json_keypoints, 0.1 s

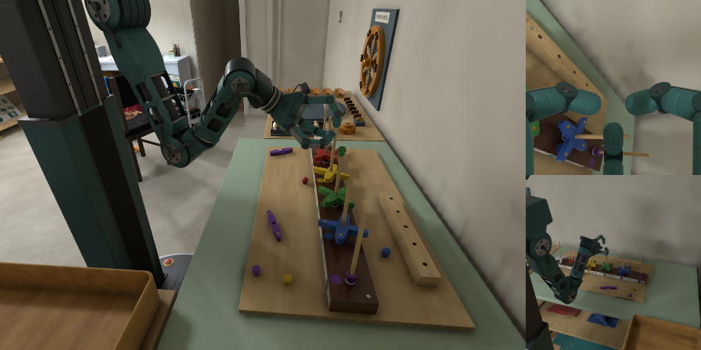R 570 -90 230, 90 -29 -33, -5 -82 58, 25, tips 0 -21 136, 18 10 136, -18 11 136. Base. Camera 476 -694 476, -10 85 -51, 99 11 -1
{"arm": {"points": [462.9, -54.6, 269.9, 571.5, -71.3, 216.7, 569.2, -108.3, 242.8], "thumb": [0.0, -21.0, 136.1], "index": [18.1, 10.4, 135.9], "middle": [-18.3, 10.6, 136.1]}, "base": [0.0, 0.0, 0.000]}

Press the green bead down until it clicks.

{"arm": {"points": [463.2, -54.4, 267.8, 571.5, -76.6, 217.6, 571.3, -103.3, 242.3], "thumb": [0.0, -16.0, 136.1], "index": [14.1, 8.4, 135.9], "middle": [-14.3, 8.6, 136.1]}}
